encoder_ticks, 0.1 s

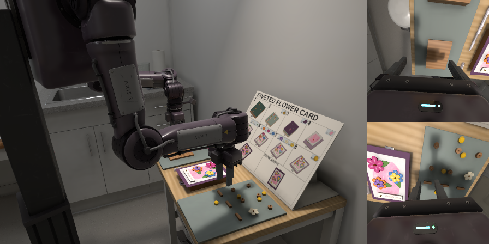R joints -2 8 5 89 -71 -81 68, 392 -230 66, 0 0 -100, -3 -100 0, 35. L joints 26 17 -35 72 -82 -62 91, 457 125 87, 0 0 -100, -31 -95 0, 110. Torso joints 919. Base. Camera -127 -729 567, 55 75 -37, 79 -61 -6
2021,2144,2102,3057,1241,1129,2824,35,2349,2239,1652,2867,1112,1341,3079,110,919,0,0,2048

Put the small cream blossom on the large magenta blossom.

2015,2159,2187,3041,1233,1147,2821,35,2349,2239,1652,2868,1112,1340,3079,110,919,0,0,2048
